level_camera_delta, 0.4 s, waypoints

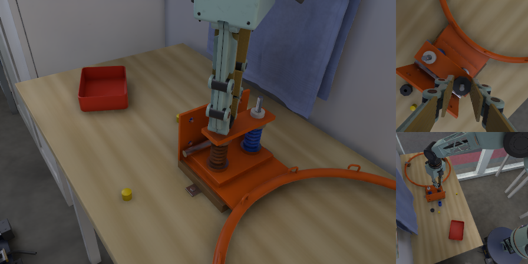R 59 304 442, 0 100 0, -38 0 -93, 34. Camera 465, 3 62 78, 100 -5 0

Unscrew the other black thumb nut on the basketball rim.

R500500500500560500514
